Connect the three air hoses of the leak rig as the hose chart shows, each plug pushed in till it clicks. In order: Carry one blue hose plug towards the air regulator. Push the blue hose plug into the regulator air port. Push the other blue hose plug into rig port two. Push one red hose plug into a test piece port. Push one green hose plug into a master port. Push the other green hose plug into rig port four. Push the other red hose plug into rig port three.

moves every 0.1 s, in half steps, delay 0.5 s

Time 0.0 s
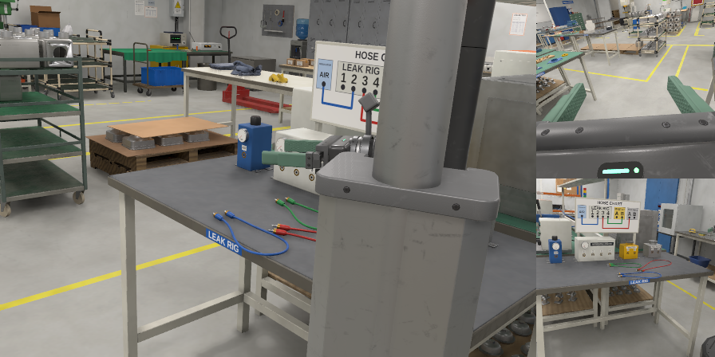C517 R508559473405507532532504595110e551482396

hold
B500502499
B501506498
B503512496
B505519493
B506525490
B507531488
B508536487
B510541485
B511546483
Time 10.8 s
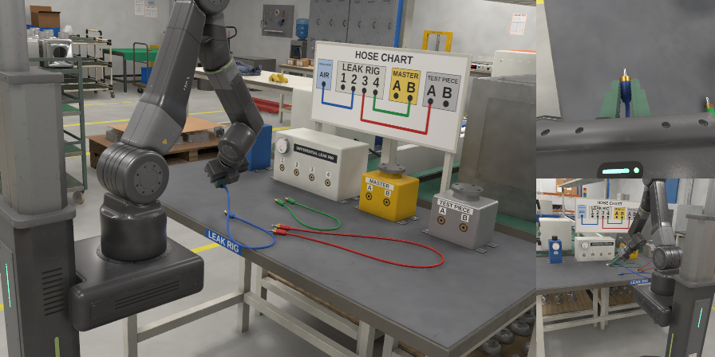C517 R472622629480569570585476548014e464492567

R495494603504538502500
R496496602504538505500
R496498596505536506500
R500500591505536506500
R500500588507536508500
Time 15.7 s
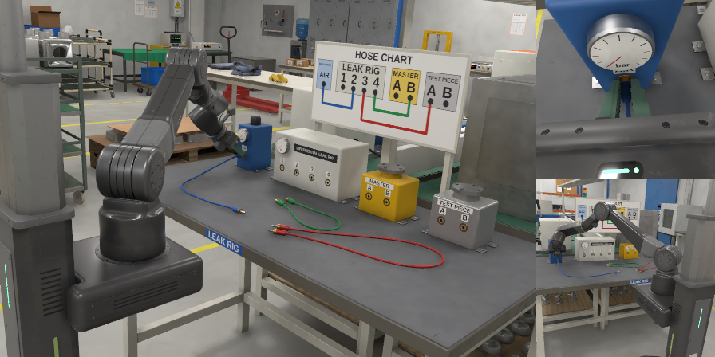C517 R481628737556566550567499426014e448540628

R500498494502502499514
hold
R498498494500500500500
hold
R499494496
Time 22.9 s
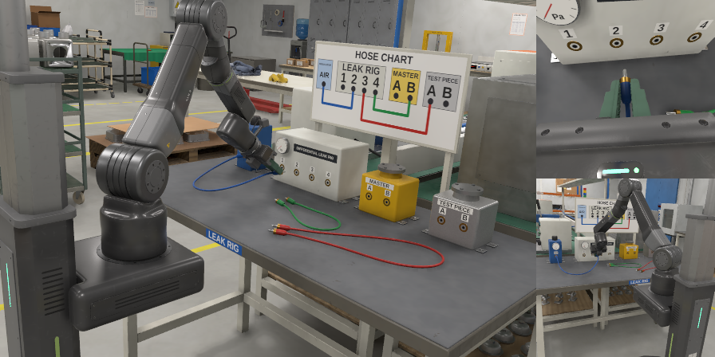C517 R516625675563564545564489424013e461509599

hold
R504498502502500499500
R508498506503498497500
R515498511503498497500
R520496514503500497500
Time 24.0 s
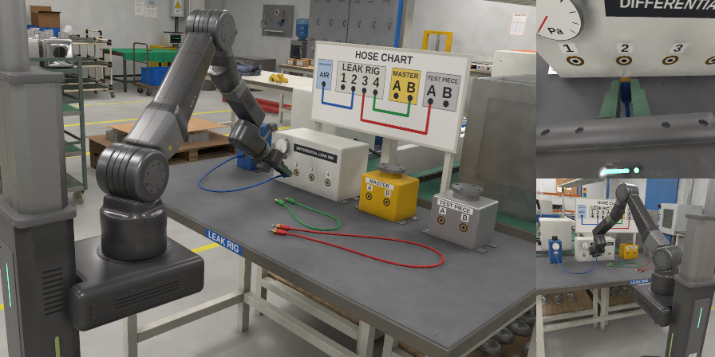C517 R523628682563561548568488427013e466515603

R531496526
hold
hold
hold
R519498515
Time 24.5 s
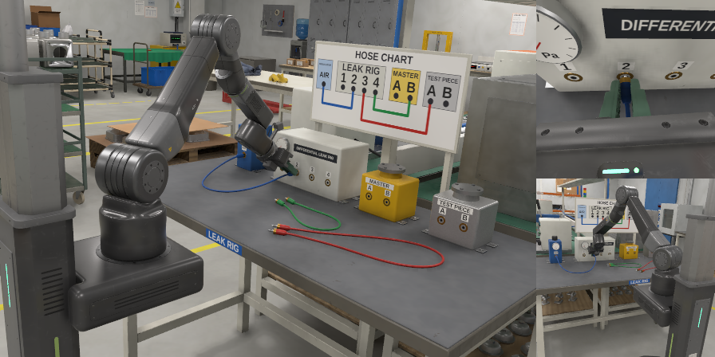C517 R528628686562562548568488427014e469517605

R509498508
R503498500
R500498497
R500498494
hold
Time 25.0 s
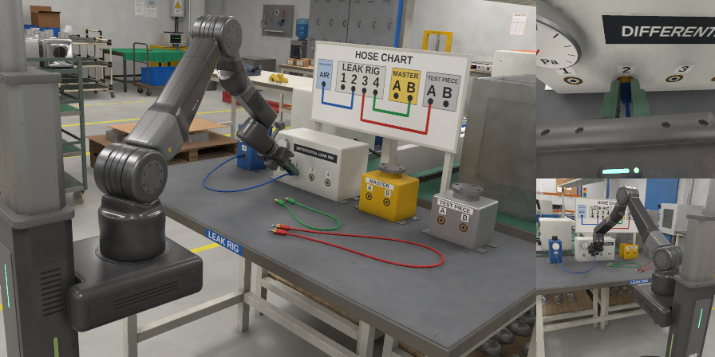C517 R528628687562563547568488428014e470518605

hold
R500498494500500497514
hold
hold
hold
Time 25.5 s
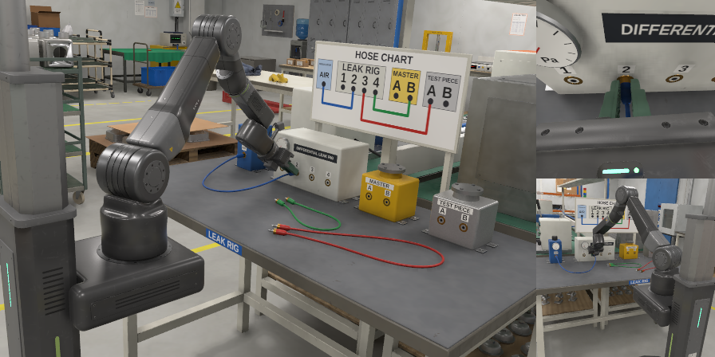C517 R528628687563561549568488428014e469517605

hold
hold
R497496497
R492488488500498500500
R485478476497494500500
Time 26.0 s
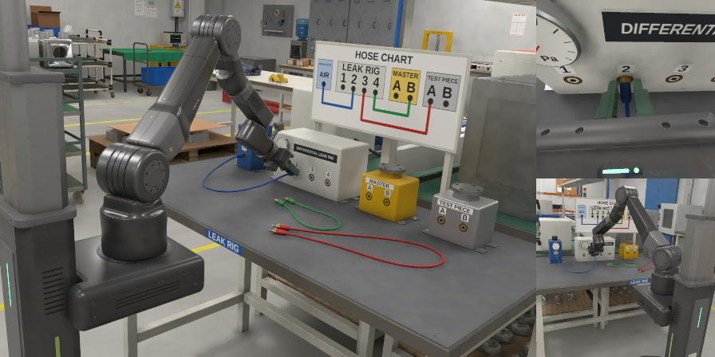C517 R529628687563560549568488428028e469517605

R479470457496484498500
R477468438493474498500
R480466416490464498500
R481466402489454496500
R486470396489448496500
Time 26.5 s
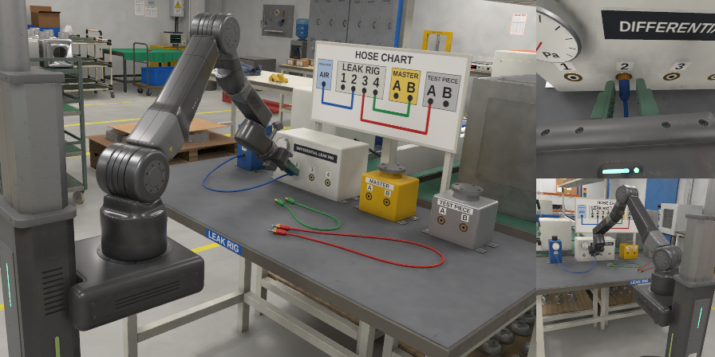C517 R527627685563560549569487428028e468516604

R492476393489444496500
R499484392490444495500
R502488392493444495500
R504492395495444497500
R508494397493444498500
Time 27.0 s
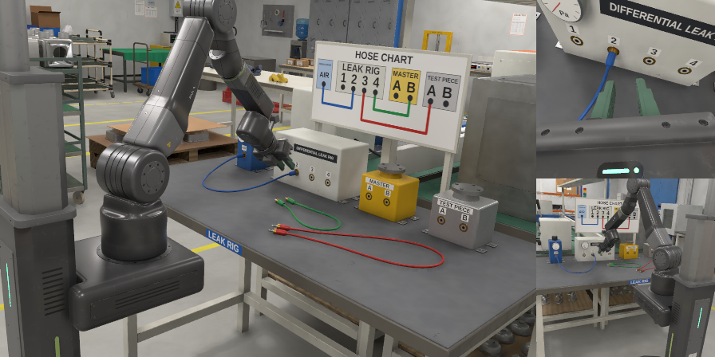C517 R522618665547563562587480455028e466503588

R512498402492444499500
R515502405493444501500
R517506410494442502500
R518508415493442504500
R520512419492444507500
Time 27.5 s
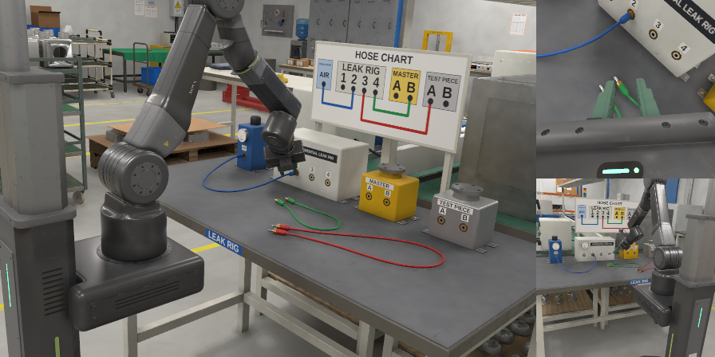C517 R522614637513567573597475505028e472495567

R521514423494444508500
R522518428494444511500
R522520431493446514500
R521524436492448515500
R518528442492452518500
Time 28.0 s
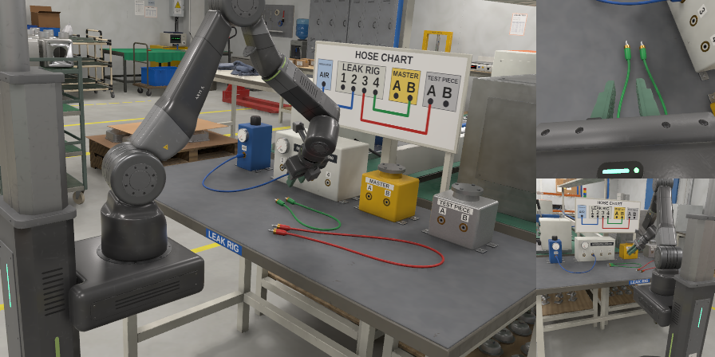C517 R526615613475571566581478555028e484498559

R513530454492460518500
R508530467493468517500
R500528482495478512500
R495524491497488508500
R495514497498496504500
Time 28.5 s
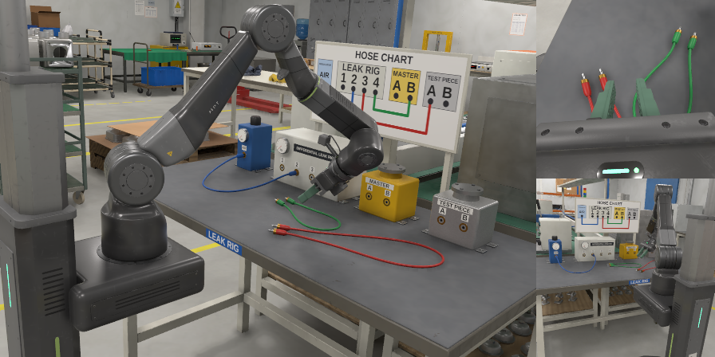C517 R532620594439569540547491588028e501510560

hold
R497498500500500500500
hold
R496500501
R486504505
